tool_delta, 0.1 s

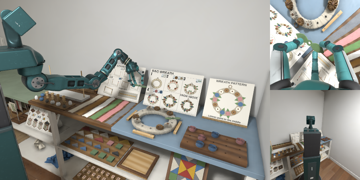R 8 457 1246, 26 96 -6, -93 26 27, 44, tips 0 -47 153, 21 12 155, -18 10 154. Base. Camera 1535, 0 38 93, 100 0 0

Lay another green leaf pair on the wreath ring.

R502500499500500500485t500500500i495497498m504497498 B535499465
